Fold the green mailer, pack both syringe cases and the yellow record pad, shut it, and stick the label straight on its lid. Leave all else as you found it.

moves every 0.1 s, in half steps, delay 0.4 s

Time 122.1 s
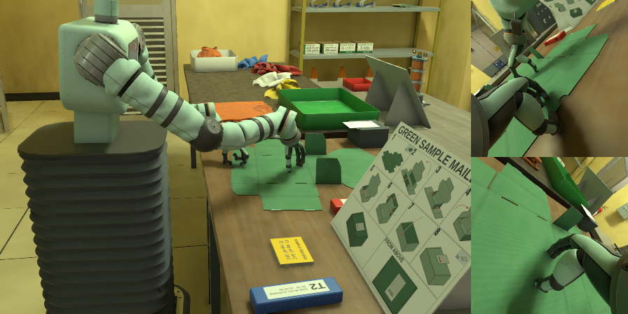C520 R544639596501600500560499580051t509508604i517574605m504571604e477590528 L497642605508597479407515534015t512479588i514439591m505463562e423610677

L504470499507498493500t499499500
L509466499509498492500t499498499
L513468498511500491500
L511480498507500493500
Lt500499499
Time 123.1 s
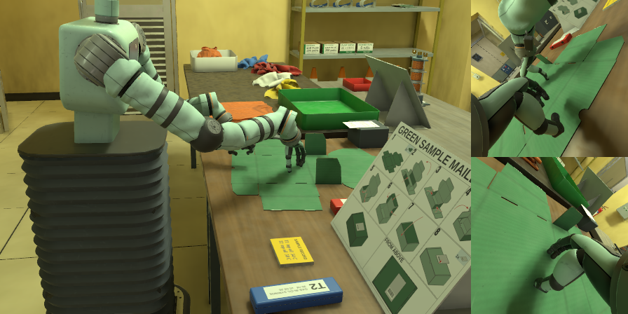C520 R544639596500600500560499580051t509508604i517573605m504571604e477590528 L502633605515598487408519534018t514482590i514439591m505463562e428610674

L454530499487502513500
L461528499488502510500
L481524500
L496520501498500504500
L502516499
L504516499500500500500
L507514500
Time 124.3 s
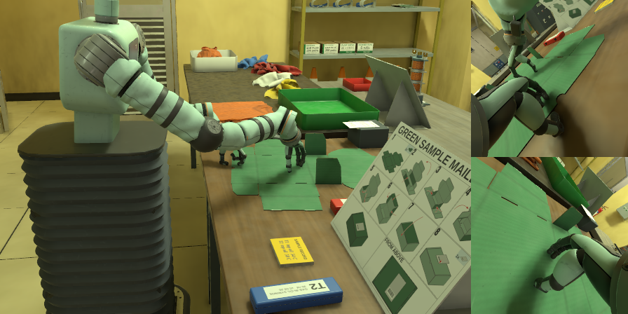C520 R544639596500600500560499580051t509508604i517574605m503571604e477590528 L495642605508597479407515534018t514482590i514439591m505463562e421611677

L526508500t497498501
L521502499t495497500
L515496497t493494499
L511490498t493492498
L507486500t493490497
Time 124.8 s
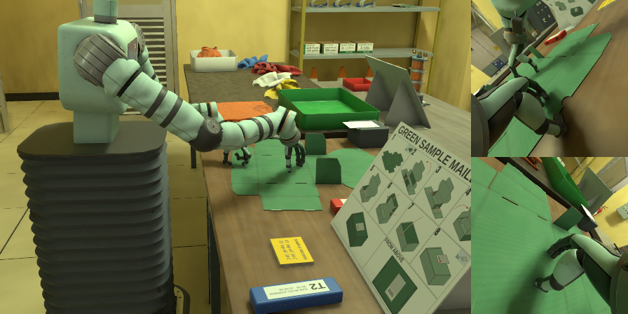C520 R543639596501600500560500580051t509509604i517574605m503571604e477590528 L498642605507597479407514534021t517485591i514439591m505463562e426610677

L508488502t493489496
L508494502t494488495
L498500501t494487495
L489502502t494486494
L485502503
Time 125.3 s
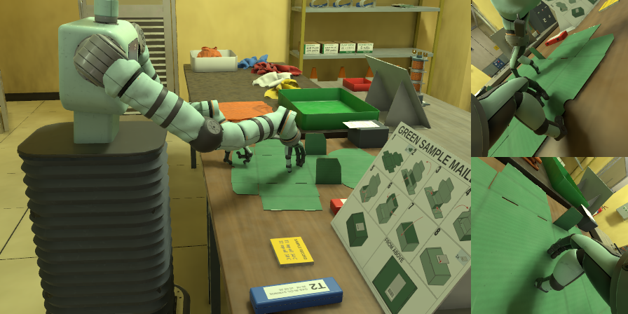C520 R543639596501600500560500580051t509509603i517574605m503571604e477590528 L500640604507598479407514534025t516489593i514439591m505463562e426610677

L482504502t497490495
L491510501t499494497
L502516499t503504502
L512510500t504507504
L519502500t503508504
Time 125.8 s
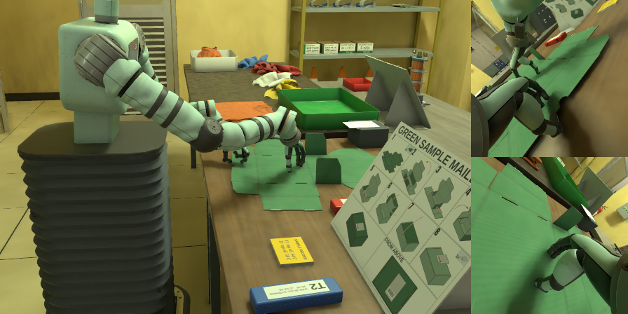C520 R544639596501600500560500580051t509509603i517574605m504571604e477590528 L497640604508597479407514533018t512481590i514439591m505463562e424610677

L523502499t503506504
L525502498t502505503
L516496499t500503503
L504486499
L503476498502500496500t498500501
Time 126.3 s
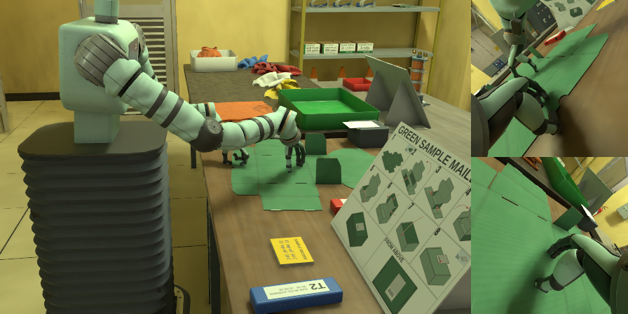C520 R544639596501600500560499580051t509508603i517574605m504571604e477590528 L497642605508597479407515534015t512479588i514439591m505463562e424610677

L506470498507498493500t499499499
L510466501511498491500t499498499
L512466500512500490500
L509478499
hold
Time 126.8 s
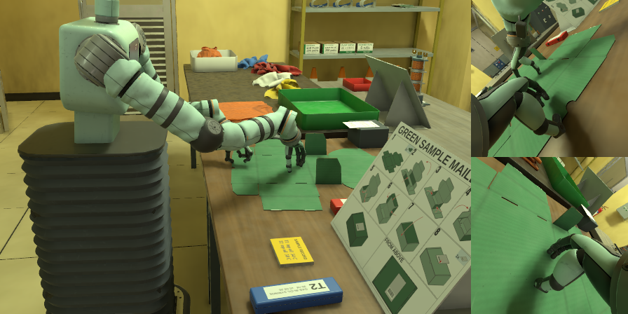C520 R544639596500600500560499580051t509508604i517573605m504570604e477590528 L500639605508598480407515534021t515485592i514439591m505463562e426610676

hold
hold
L477518501493502507500
L456534502484504513500
L466530503488504510500
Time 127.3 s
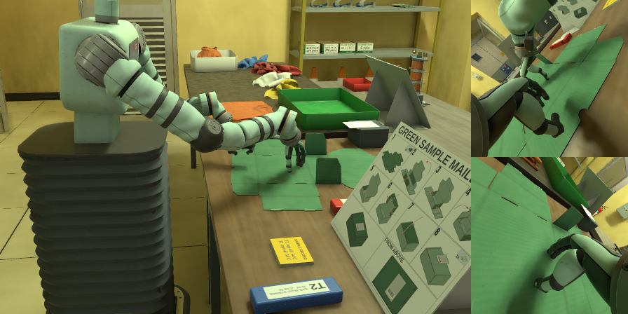C520 R544639596500600500560499580051t509508604i517573605m504571604e477590528 L502633605515598487408518534019t514483591i514439591m505463562e429610675

L487520502494502506500
L501516502
L506516501
L504514499
L504512499
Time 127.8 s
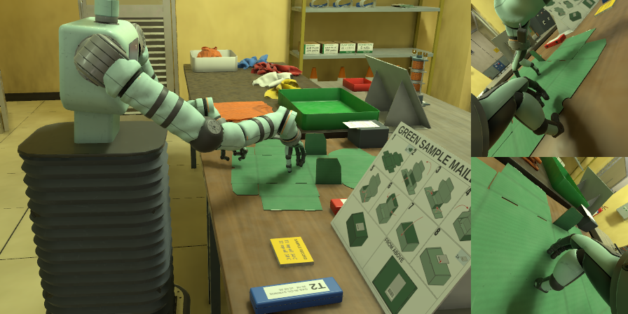C520 R544639596500600500560499580051t509508604i517573605m503571604e477590528 L496638605508598479408515535019t514483591i514439591m505463562e423610678

L504506499
hold
hold
hold
Lt500499501
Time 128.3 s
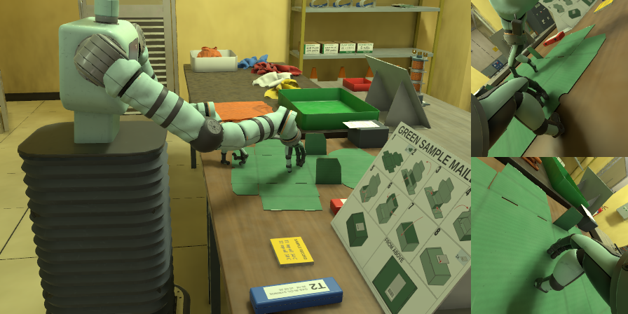C520 R544639596501600500560499580051t509509604i517574605m503571604e477590528 L496642605507597479407514535019t514483590i514439591m505463562e423610678

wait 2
L509506499t499499501
L513506498
L516506499
L517506501
L517508501
L519508500t497497501
L518510498
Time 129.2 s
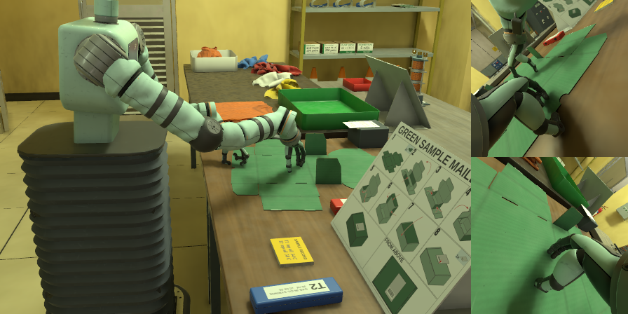C520 R544639596501600500560499580051t509509604i517574605m503571604e477590528 L497642605507597479407514535019t514482590i514439591m505463562e424610678

Lt495494500
hold
Lt494492499
Lt494491499
Lt494490498
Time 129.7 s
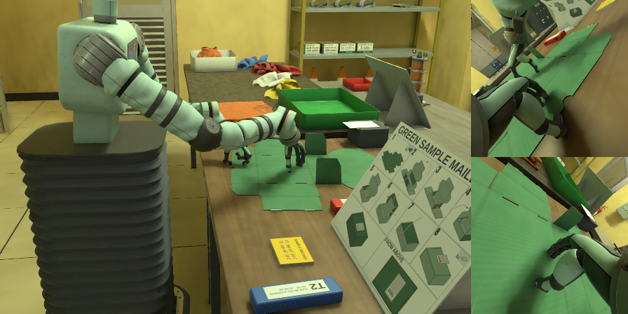C520 R543639596501600500560500580051t508509603i516574605m503572604e477590528 L499642605506597479407514535023t517487592i514439591m505463562e426609677

Lt494489498
Lt494488498
L513510501t494487497
L513506501
L514502500t493487498
L516496502t493487498
L516494502
hold
L510496501
hold
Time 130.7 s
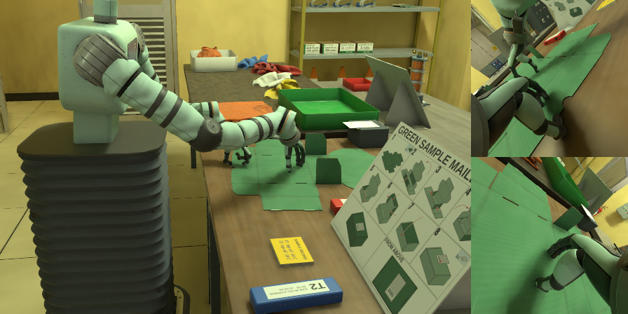C520 R543639596501600500560500580051t509509603i516575605m503572604e477590528 L499642605506598479407513535022t513486591i514439591m505463562e426610677

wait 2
L476486499t497488496e485498510
L446478494e464502511
L446484483500498500500t502498499
R494524494 L458494472500496500500t504505501
R485524488499498503500 L468500466500496500500t504507502
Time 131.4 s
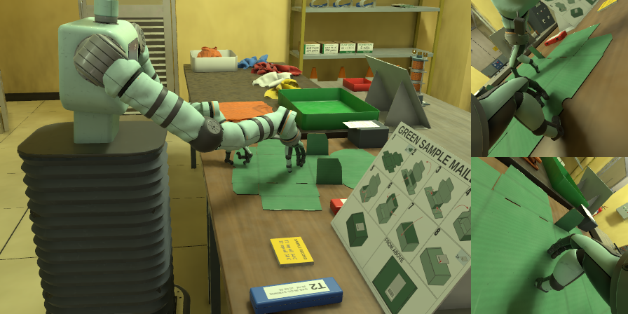C520 R544639596501600500560500580051t509509603i516574605m503571604e477590528 L499641605507597479407514535020t511484592i514439591m505463562e426609677

R479524483499496503500 L474502464500494500500
R474524479498496501500 L476502463500494500500
R468524476498496501500 L477500465500494500500
R470524476499496503500 L483500478
R473524477499496503500
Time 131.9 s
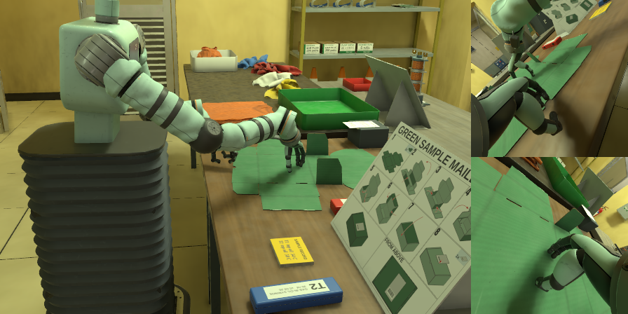C520 R543639595500600500559500581049t508512603i517575605m503573604e477591527 L487639599508597479406515532017t513480590i514439591m505463562e417613674

R474524479498494501500
R473524477
R472524475499496503500
R473524477499496503500
R481524481
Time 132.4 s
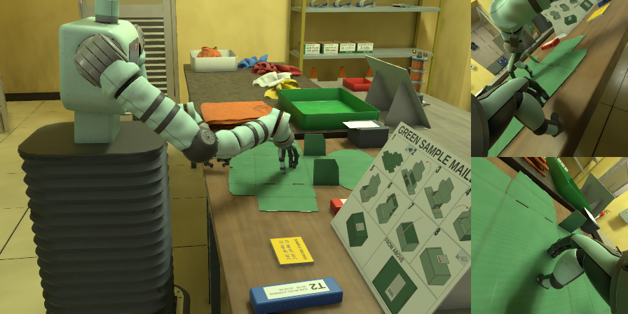C520 R537639591501600501555499583045t509516603i517575605m503573604e474594520 L483639593509597479405515529018t513482591i514439591m505463562e412616667

R488520489
R495496492t503490502
R499470491497496499500
R515440479497482488500t501498501m500498501
R528428463495468477500t500504500i500498500m500499500
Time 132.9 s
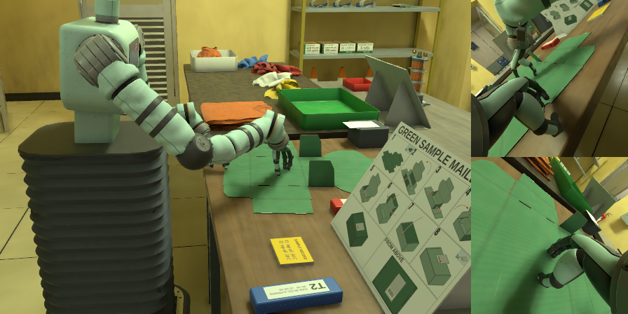C520 R532639588501600501553499585044t510517603i517575605m503573604e471597515 L483639594509597479405515529018t513482591i514439591m505463562e412616667

R538426456494460473500t501517498i500490500m500495500
R543430453491460472500t500504500i500495500
R546448453494464476500i500496500m500495500
R548470457496468479500t500501500i500498500m500498500
R548486459495474482500t500498500m500499500
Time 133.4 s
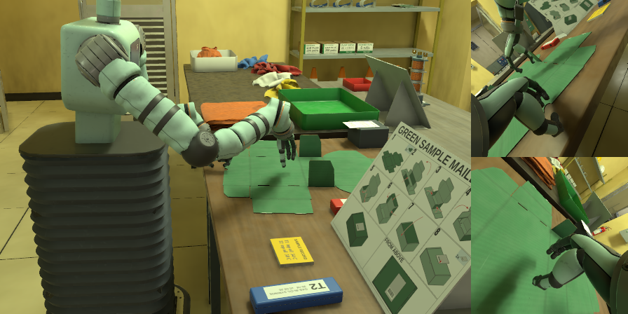C520 R537626582512599498537497593047t513511605i517571605m503570605e474592509 L483639593509597479405515529018t513482591i514439591m505463562e412616667

R549492461495476482500t500502500i500498500
R549496461496476483500t500508499i500494499m500497500
R545496463495480484500t500499500i500499500m500498500
R526498478496488491500
R506496494
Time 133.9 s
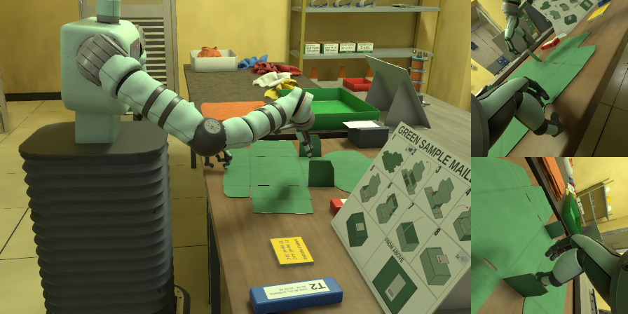C520 R552617569534594500506497600035t513516604i517564605m503566605e479583504 L483639593509597479405515529018t513482591i514439591m505463562e412616667

R497496499499500498500
hold
hold
hold
L497498499
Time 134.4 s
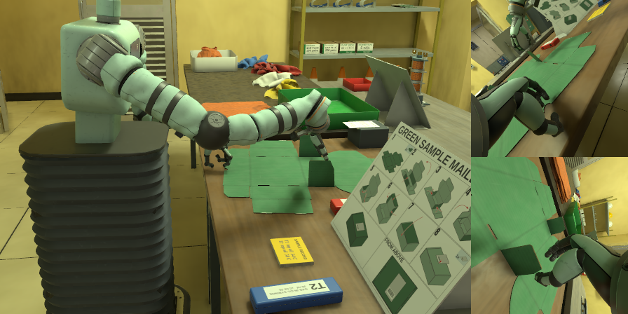C520 R560616563542591503493500600034t513516604i517563605m503564605e482580506 L483639593509597479405515529018t513482591i514439591m505463562e412616667

L496498501
hold
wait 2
R506508506500510500500t500501500m500499500
R513520513500518500500t500508499i500495499m500498500
R509530511t500502500i500498500
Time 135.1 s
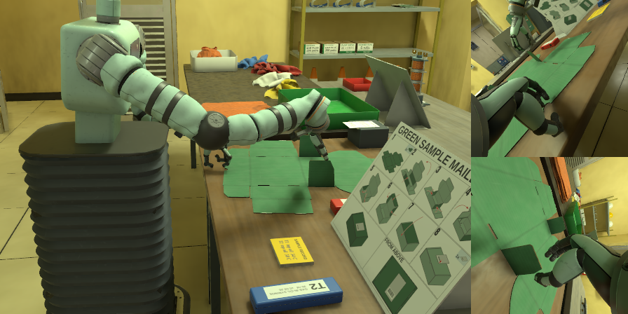C520 R560616563542591503493500600035t513516604i517563605m503564605e482580505 L483639593509597479405515529018t513482591i514439591m505463562e412616667

R502538503500504500500t500504500i500495500m500496500
R498542501t500503500i500496500m500496500
R497538499t500503500i500495500m500496500
R497522499t500503500m500496500
Rm500499500
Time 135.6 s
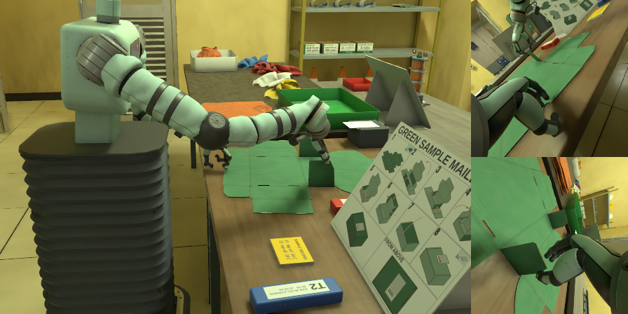C520 R562622565542591499502500600028t513519604i517560605m503562605e482581509 L483639593509597479405515529018t513482591i514439591m505463562e412616667

R497498499t501512497i500492498m500496499
Rt500501500i500498500m500498500
Rt500502501i500496501m500496501
Rt499499502i500498501m500497501
Rt500502501i500496500m500496500
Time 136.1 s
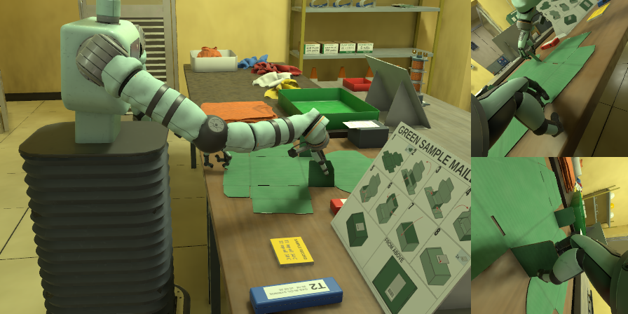C520 R562629565542591499502500600020t513523604i517555605m503557605e481584511 L483639593509597479405515529018t513482591i514439591m505463562e412616667

Rt500505500i500494500m500494500
Rt500506500i500495500
Rt500506500i500494500m500495500
Rt500505500m500494500
Rt500501500i500498500m500494500
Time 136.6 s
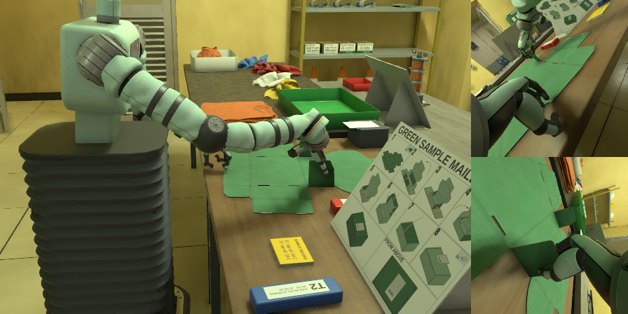C520 R562629565542591499502500600010t513527605i517549605m503552605e481584511 L483639593509597479405515529018t513482591i514439591m505463562e412616667

Rt500510496i500492497m500498498
Rt502524489i499484493m501495496
Rt505535479i498477487m501491493 L504500507500502500500
Rt505535479i498476486m501489494 L511502514500504500500
Ri498475485m500489494 L514502517502506499500
